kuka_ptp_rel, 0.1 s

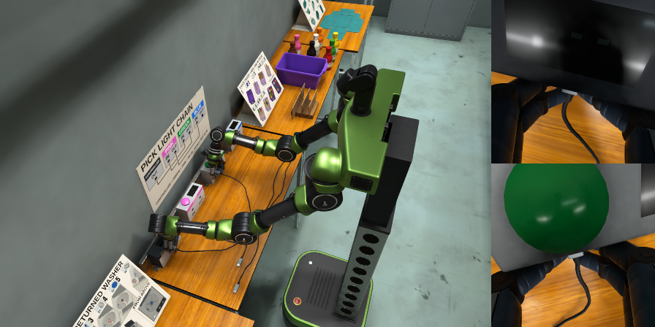R joints -9 39 64 33 -91 110, 688 -78 64, -1 -9 -100, -12 -99 9, 8, tips 0 -13 144, 12 13 146, -12 12 146. L joints 20 42 57 32 -105 85, 674 397 64, -3 15 -99, 12 -98 -15, 8, tips 0 12 143, 12 -14 147, -12 -12 146. Torso joints 688. Base. Camera -41 1027 1498, 31 -61 -73, -92 -40 -6

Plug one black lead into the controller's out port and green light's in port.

R: PTP_REL {A1 -0.01, A2 -0.10, A3 0.24, A4 0.00, A5 -0.09, A6 0.06}
R: GRIP(0.0)
L: PTP_REL {A1 0.02, A2 -0.11, A3 0.26, A4 0.03, A5 -0.11, A6 0.05}
L: GRIP(0.0)
